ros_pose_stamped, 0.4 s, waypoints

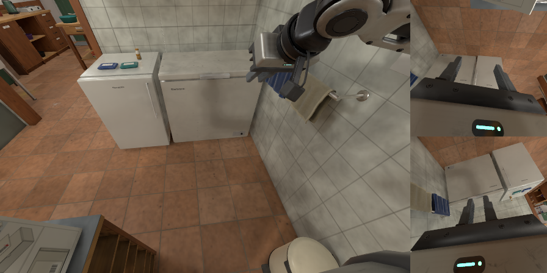R 461 -203 373, 68 7 -73, 0 100 9, 22. L 373 380 380, 31 -12 -94, 26 96 -3, 74. Base. Head -10 46. Camera 119 -14 539, 68 -12 -72, -17 -98 0
right_pose: {position: {x: 0.4609, y: -0.2026, z: 0.3727}, orientation: {x: 0.015, y: 0.931, z: 0.042, w: 0.363}}
right_gripper: {position: 0.0217}
left_pose: {position: {x: 0.3730, y: 0.3804, z: 0.3801}, orientation: {x: 0.128, y: 0.978, z: -0.039, w: 0.162}}
left_gripper: {position: 0.0736}
base: {forward: 0.0000, left: 0.0000, turn_left: 0.000}
head: {pan: -0.173, tilt: 0.802}

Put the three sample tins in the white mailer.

right_pose: {position: {x: 0.4608, y: -0.2025, z: 0.3727}, orientation: {x: 0.016, y: 0.930, z: 0.041, w: 0.364}}
left_pose: {position: {x: 0.3563, y: 0.4493, z: 0.3445}, orientation: {x: 0.104, y: 0.983, z: -0.080, w: 0.131}}
base: {forward: -0.0001, left: 0.0000, turn_left: 0.000}
